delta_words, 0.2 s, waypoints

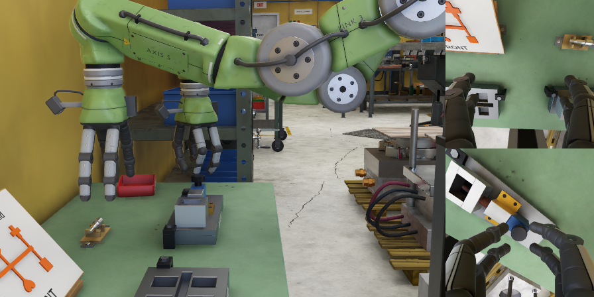R -58 241 1091, 0 100 0, -58 0 81, 29, tips 18 -23 146, 18 22 147, -18 23 147, -18 -23 147. L -185 201 822, 0 100 0, 3 0 100, 126, tips 18 74 147, 18 -74 147, -18 -74 147, -18 74 147. Base. Camera 353, 0 18 98, 100 2 0

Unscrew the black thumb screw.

R right 1 down 15 near 1 tipaway 0 open 1i500500500m500500500r500500500 L right 1 tipaway 0 B501500500
